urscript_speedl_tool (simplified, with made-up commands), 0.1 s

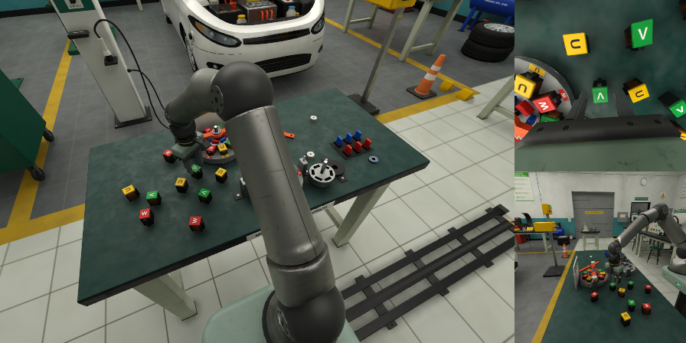R -228 608 558, 0 100 0, -49 0 -87, 47. Camera 671, 0 75 66, 100 0 0

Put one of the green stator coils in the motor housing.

speedl(in_tool([-0.003, 0.000, 0.068, 0.00, 0.00, 0.00]), a=5)
rq_move(145)
